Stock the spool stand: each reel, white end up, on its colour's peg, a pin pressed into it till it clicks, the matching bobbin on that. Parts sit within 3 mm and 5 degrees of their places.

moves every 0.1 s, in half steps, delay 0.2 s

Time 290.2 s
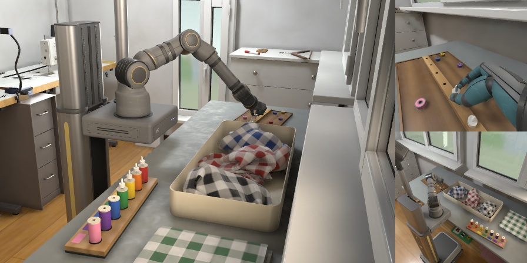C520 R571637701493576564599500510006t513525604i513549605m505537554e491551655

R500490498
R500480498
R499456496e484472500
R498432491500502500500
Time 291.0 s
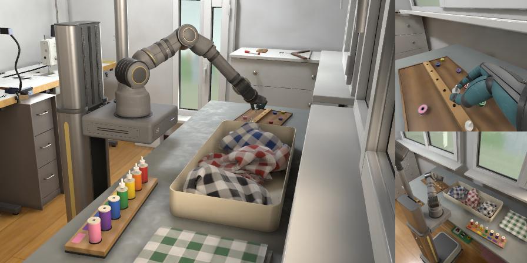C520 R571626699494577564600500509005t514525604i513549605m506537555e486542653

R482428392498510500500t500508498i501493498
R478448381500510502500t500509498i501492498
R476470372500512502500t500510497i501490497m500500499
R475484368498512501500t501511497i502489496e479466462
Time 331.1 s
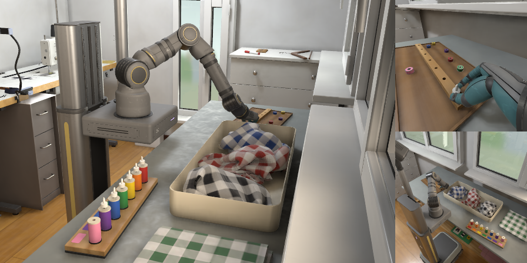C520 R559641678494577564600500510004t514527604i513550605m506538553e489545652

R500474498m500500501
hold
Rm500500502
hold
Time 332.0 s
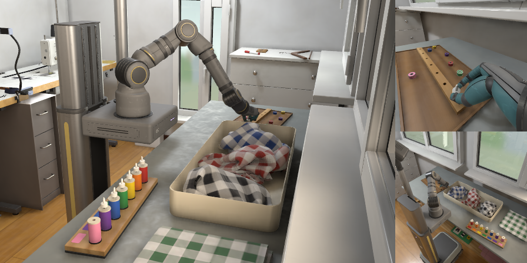C520 R559637677493577564599500510005t514526605i513551605m506537555e488542651

R498408477500504500500
R496394460498504500500
R493394436498506500500
R491406413498508500500
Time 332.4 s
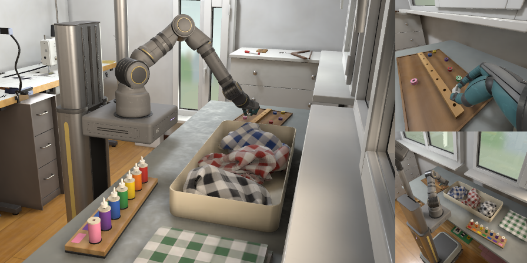C520 R559626676494577564600500509005t514526605i513551605m506537555e482533647

R488428392498510500500e463454458
R487450379500510500500t501507498i501493498e473468458
R487470371498510500500t501506498i501494498e486480464
R485484369500512500500i500495498
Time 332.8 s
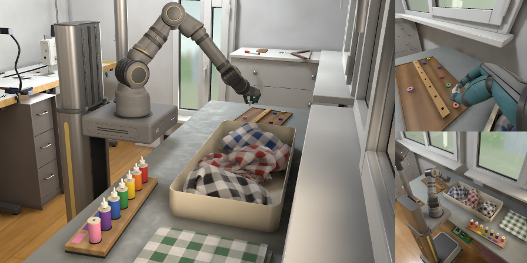C520 R558611662498577563600500504005t514526605i513551605m506537555e475524640

R486494365498512500500
R484498364498514500500
R484500366498514500500t500505499
R484500366500516500500
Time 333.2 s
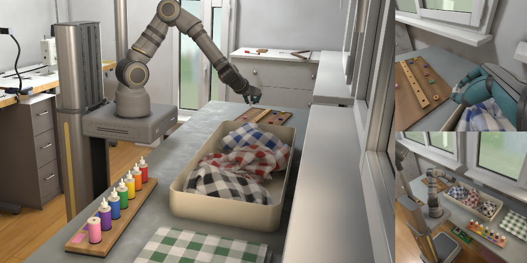C520 R556608640502578563600499497005t514527604i513551605m506538555e475522633

R482500368500516500500e520508470
R480500367498518500500e520510470
R475500368498518501500e520512470
R471502369498520501500e519512464
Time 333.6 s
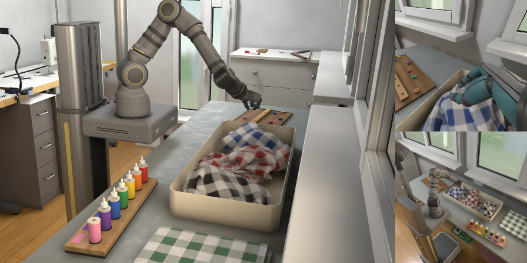C520 R553609619508578562599499489005t514526604i513551605m506538555e478523628

R467500370500520500500e518514461
R462502371500520500500e519514457
R460500372498520500500e517516455
R455500373498520500500e516516452
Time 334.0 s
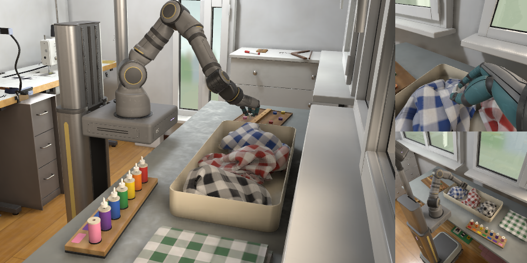C520 R549609600513579560598499479005t514526604i513551605m506538555e481525623

R451500374498522500500e514518452
R447502375500522500500
R444502379500522500500
R441502380500524500500
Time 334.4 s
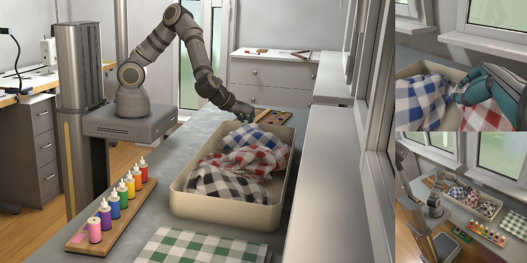C520 R542609577522579557594498466005t514526604i513551605m506538555e484528614

R437500381500524500500
R434500385500524500500e504524443
R430502386500524500500e502524443
R427502389498526500500e498524444
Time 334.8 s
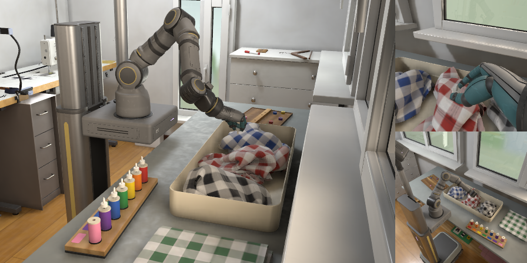C520 R532609557529579554589498454005t514526604i513551605m506538555e484532604

R422502390498528500500e492522442
R419500393498530500500e487522443
R417500397500530500500e483522444
R414500400500532500500e479522445
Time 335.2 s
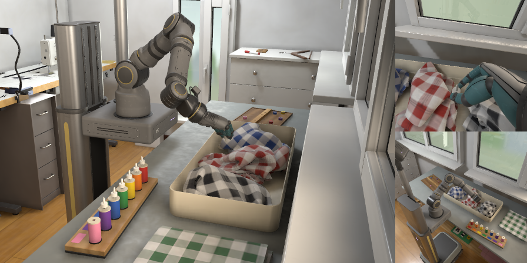C520 R521609538537579549581498442005t514526604i513551605m506538555e484536595

R411502402500534500500e476522447
R409502403500536500500e474520448
R406502404500536500500e471522450
R406502406498538500500e469520451
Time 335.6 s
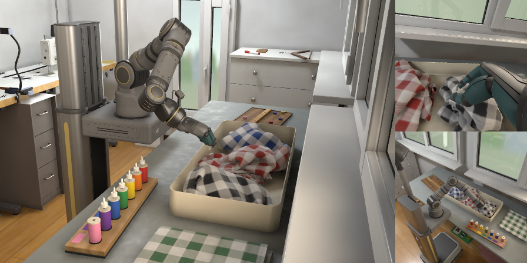C520 R507610522545579542570498428005t514526604i513551605m506538555e480539585

R406502406498538500500e468522453
R406500406498540500500e468524455
R406502406500542500500t500506499i501494499
R407502409500544500500i501495499
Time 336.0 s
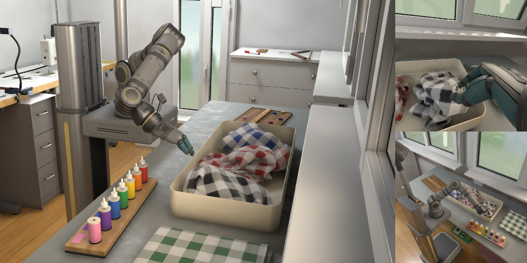C520 R492610506553579531553498415005t514526604i513551605m506538555e475543577

R407502409500544500500t500507498i501493498
R407500409500544500500t500508498i501492498m500500499
R407500409498546500500t500509497i501491497
R407500409498548500500t501510497i502490497m500500498e465532467
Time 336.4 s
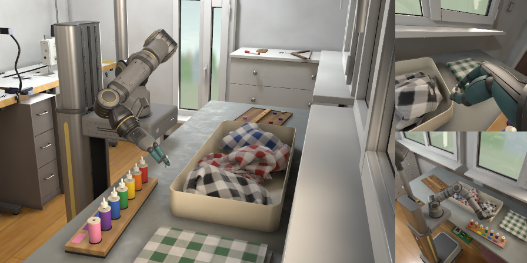C520 R478610492559579520534498406005t514527605i513551605m506538555e470546572

R407502409498548500500t501512496i502489496
R407504409498548500500i502488496
R410508407498550500500
R411516410498550500500
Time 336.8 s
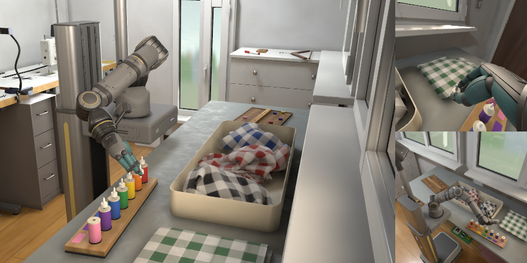C520 R461610474562578502506498400004t514527604i513550605m506538553e462553565

R418534416498550500500
R426552424498548500500
R446566445498536500500
R467566465e477558484
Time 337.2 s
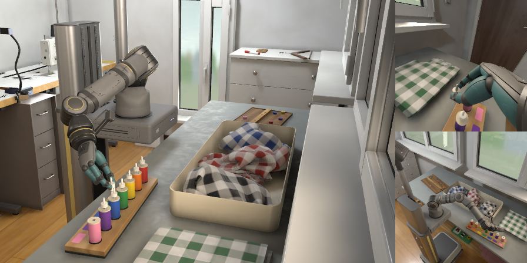C520 R447614459561578485479498402004t514527604i513550605m506538553e454561560

R485550484
Rt500510497i501490497
Rt500506498i501494498
Rt500504499i501495499m500500501
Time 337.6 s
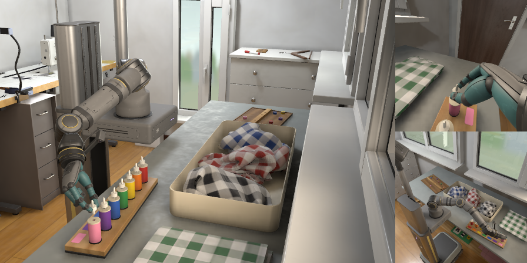C520 R441623453559578477467498406004t514527604i513550605m506538553e451567558

hold
Ri501495498m500500502
hold
hold
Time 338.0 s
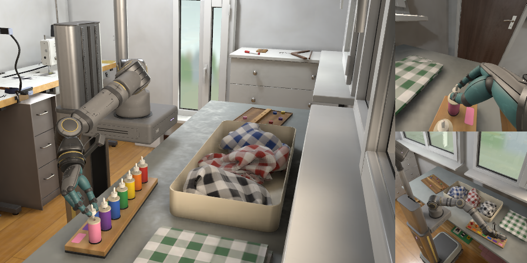C520 R441624453559578477467497406005t514527605i513551606m506537554e451568557

R503500503
hold
hold
hold
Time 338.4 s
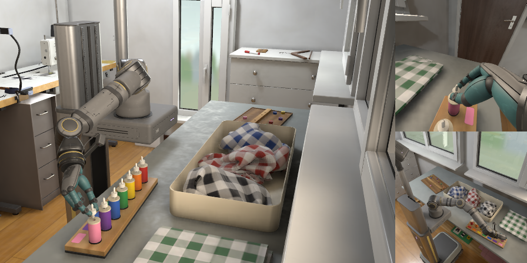C520 R441624453559578477467497406005t514526605i513551605m506538555e451568558

hold
R502500500t501509497i501492498
R504502499t501510497i501491498m500500499
R504504499i501491497
R502506500m500500498
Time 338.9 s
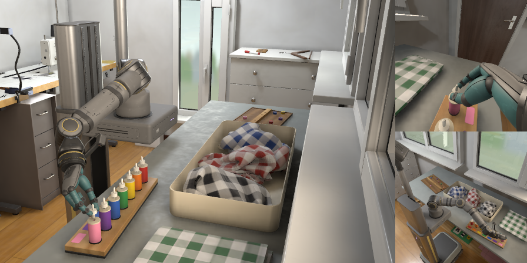C520 R441624453559578477467497406005t514527604i513551605m506538555e451568558

hold
hold
hold
hold
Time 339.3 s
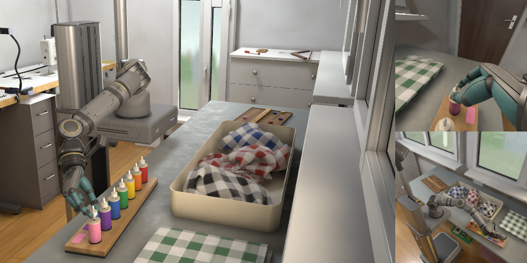C520 R441625453559578477467497406004t515527604i513551605m506538553e451569558

R502502500
R502504500
R502506500
R502506500
R502508500
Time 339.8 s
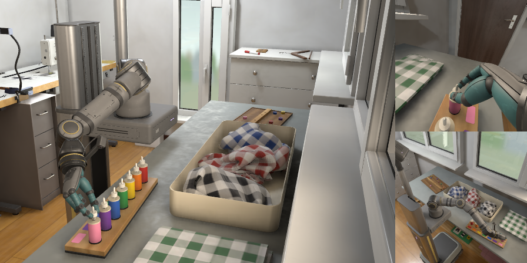C520 R441626453559578477467497406004t515527604i513551605m506537553e451569557

R502510500
R502510500t499511496i502489496
R502512500t499513496i502486496
Rt499515495i503484495
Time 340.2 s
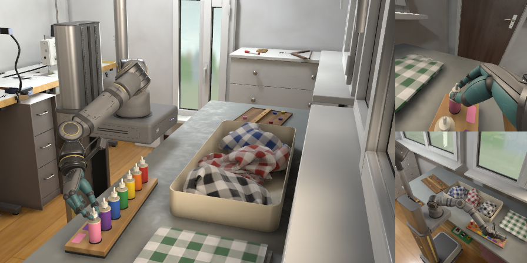C520 R441627453559578477467497406004t515528604i513550605m506537553e451570557

Rt499517494i503482493
Rt499518493i504480491
Rt499519493i504478490
hold
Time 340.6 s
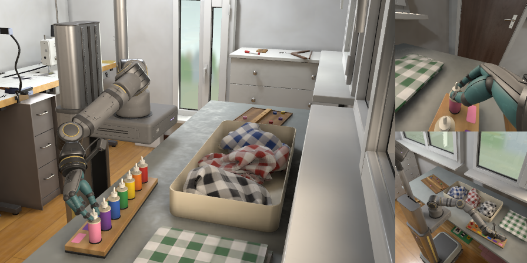C520 R441627453559577477467497406003t516529604i513550605m506537553e451570557

Ri504479491
Rt499522491i504477489
R501508504t499523490i505476488
hold
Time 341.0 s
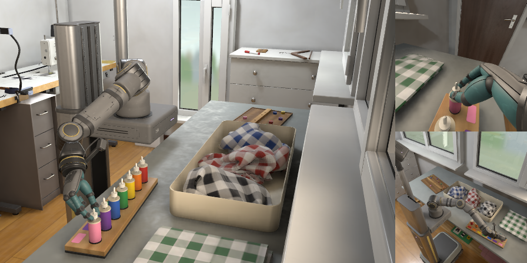C520 R441627453559577477467497406003t516528604i514550605m506537553e451570557

R501508504
R501508502
hold
hold
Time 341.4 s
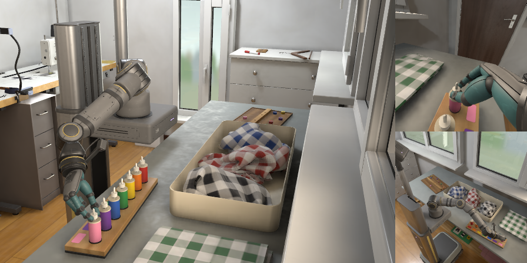C520 R441628453559577477467497406003t516529604i513550605m506537553e451570557

R502502500t499517493i504481492
R502498500t499506498i501493498
Rt500499500i500501500
Rt500499500i500501500
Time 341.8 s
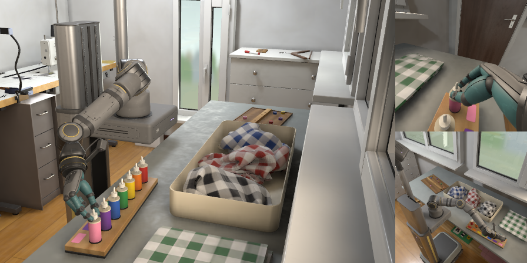C520 R441627453559577477467497406003t516528604i513551605m506537553e451570557

Rt500498500i500501500
Rt500498500i500502500
Rt499494500i500505500m500500501
R500496500t498494500i500507499m500498503
R500476500t498495500i500505500m500498506
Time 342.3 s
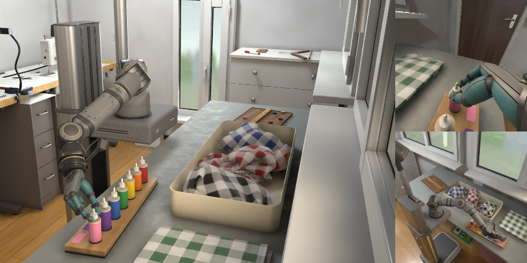C520 R441628453559578477467497406007t516526604i513554606m506537553e451570557

R502456500500500502500t498497500i500502500m499499506
R514440503500494508500m499500505
R525442508500488516500m499501504
R543452511500480525500m500501503
